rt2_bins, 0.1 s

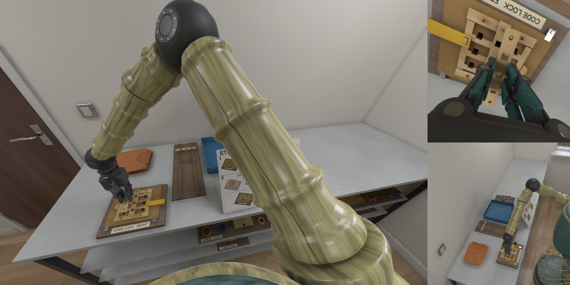R 597 256 932, 0 -1 -100, -2 100 -1, 21. Base. Camera 134 -23 1501, 77 -21 -60, -27 -96 0

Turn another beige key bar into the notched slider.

0 127 131 124 127 128 124 254 128 128 128
